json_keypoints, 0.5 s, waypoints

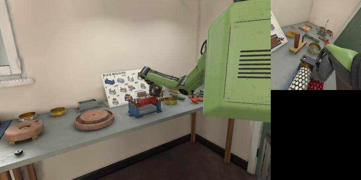R 454 -615 110, 16 -14 -98, -62 -79 1, 11, tips 17 29 107, 18 64 108, 6 45 63, -10 43 56. Base. Camera 134 438 438, 40 -88 -25, -92 -40 -5
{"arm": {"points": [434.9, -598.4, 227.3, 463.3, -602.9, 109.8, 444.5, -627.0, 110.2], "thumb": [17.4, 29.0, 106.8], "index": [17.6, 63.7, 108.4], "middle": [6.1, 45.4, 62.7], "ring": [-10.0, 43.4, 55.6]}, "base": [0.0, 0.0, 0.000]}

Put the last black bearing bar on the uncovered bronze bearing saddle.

{"arm": {"points": [435.0, -599.2, 216.5, 460.2, -607.8, 99.1, 447.8, -623.5, 99.3], "thumb": [17.5, 33.4, 104.3], "index": [18.5, 57.6, 105.3], "middle": [6.2, 45.5, 62.7], "ring": [-9.9, 43.5, 55.6]}, "base": [-0.2, 0.0, 0.000]}
